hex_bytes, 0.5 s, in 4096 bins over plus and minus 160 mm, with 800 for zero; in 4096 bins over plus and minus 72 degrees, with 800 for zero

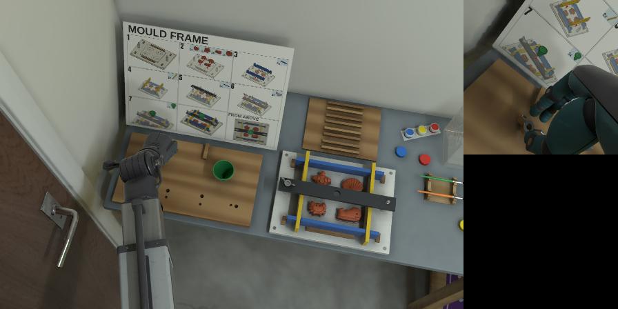R -200 1287 555, 0 100 0, 20 0 98, 18, tips 15 30 122, 24 62 123, 6 65 123, -9 31 78, -19 32 70. Base. Camera 1318, 0 92 40, 100 1 0

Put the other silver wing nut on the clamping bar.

8017FB8C78007FE7F2DFF80180580280181180C800792801800800800800800800800800800
